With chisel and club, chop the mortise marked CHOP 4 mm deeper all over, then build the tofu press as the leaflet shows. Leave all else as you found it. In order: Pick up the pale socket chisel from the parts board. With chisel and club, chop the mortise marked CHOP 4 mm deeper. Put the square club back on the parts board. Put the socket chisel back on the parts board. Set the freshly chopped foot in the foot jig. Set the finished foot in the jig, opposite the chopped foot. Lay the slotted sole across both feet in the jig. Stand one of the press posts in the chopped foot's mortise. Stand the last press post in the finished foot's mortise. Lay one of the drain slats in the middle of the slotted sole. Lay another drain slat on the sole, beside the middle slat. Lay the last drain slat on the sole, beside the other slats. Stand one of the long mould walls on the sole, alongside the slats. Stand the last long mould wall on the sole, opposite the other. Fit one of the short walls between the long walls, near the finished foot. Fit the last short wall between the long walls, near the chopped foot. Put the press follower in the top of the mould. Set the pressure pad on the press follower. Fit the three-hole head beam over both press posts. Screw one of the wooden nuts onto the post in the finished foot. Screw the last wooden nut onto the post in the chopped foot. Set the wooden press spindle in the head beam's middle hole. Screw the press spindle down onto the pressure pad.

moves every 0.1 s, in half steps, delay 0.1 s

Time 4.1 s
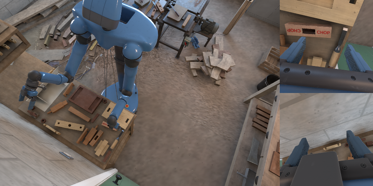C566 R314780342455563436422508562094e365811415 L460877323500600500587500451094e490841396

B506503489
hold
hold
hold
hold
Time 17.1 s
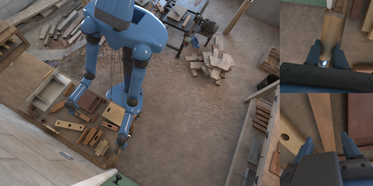C566 R369889361498600500550501587068e404833433 L480885279495598482417506555030e503827367

hold
hold
R494530498
R496554496
R500554498
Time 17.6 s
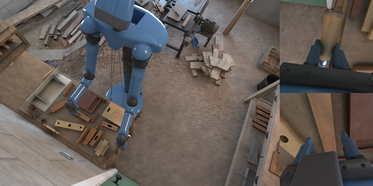C566 R368896360499600501550500587068e403832432 L479885279495598482417506555030e503827367

R500544498500500500500
R498540500
R498536500
R498522502
hold
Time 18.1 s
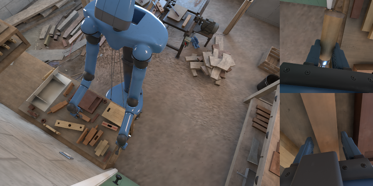C566 R368906360499600501550500587068e402831430 L479885279495598482417506555030e503827367

hold
R502498500
R502498500500500500460
R500498500500500500460
R500500500500500500460
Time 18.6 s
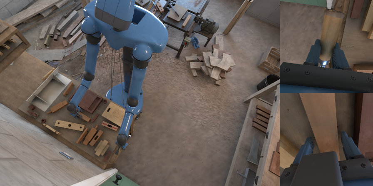C566 R368906360499600501550500587066e402831430 L479885279495598482417506555030e503827367

R500500502500500500460
R500500500500500500460
R500500502500500500490
R500500502500500500490
R500492502500500500490
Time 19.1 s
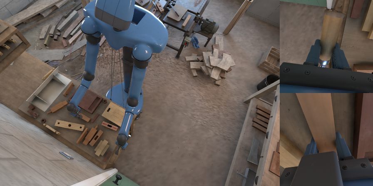C566 R368906360498600501550500587042e402831430 L479885279495598482417506555030e503827367

R500480502500500500490
R500460500
R500448500
R502462500
R502484500
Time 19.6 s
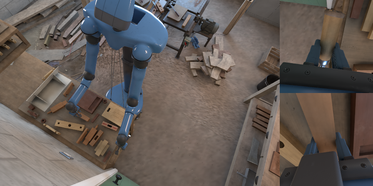C566 R368898360498600501550500587042e403832432 L479885279495598482417506555030e503827367

R500496500
hold
L498498502500502502500
L486492502498510512500
L472486502496518522500
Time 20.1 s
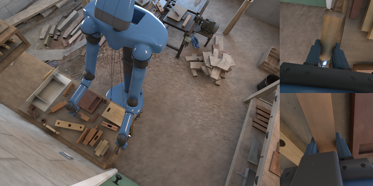C566 R368898360498600501550500587042e403832431 L478884279491598482419503558030e503827368

L464482504496522526500
L464482504494524526500
L464478502492522526500
L466474504492522526500
L468470504492522526500
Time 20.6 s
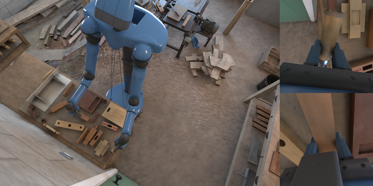C566 R368898360498600501550500587042e403832431 L469880280467592481432490573030e505828369

L468470504490522526500
L468468508490522526500
L470466510488520526500
L472466512488520528500
L472468516488522526500
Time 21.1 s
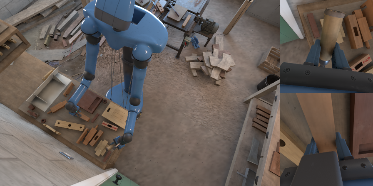C566 R368898360498600501550500587042e403832431 L460872281442579482452484586030e508830371

L474468520488522526500
L474470524488522526500
L476474532490522526500
L476478538492524526500
L476482544492524524500
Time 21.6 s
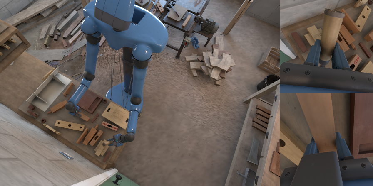C566 R368898360498600501550500587042e403832431 L452864289420559490478485596030e510832374

L478486550494524524500
L478492558496526524500
L480496562498526524500
L484496568498526524500
L486496568498526526500
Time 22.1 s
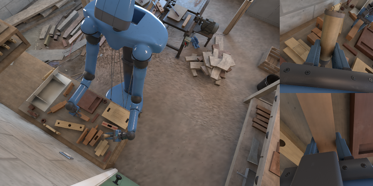C566 R368898360498600501550500587042e403832431 L446862305408539509504488599030e511835379

L488498568498526526500
L492498570498524526500
L496494570498522528500
L498494570498522528500
L500496566498520528500
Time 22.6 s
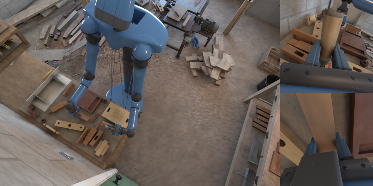C566 R368898360498600501550500587042e403832431 L443861323406516529528494596030e511838384

L500502560498518528500
L498518540498510518500
L494528520500504508500
L494520508500502502500
hold
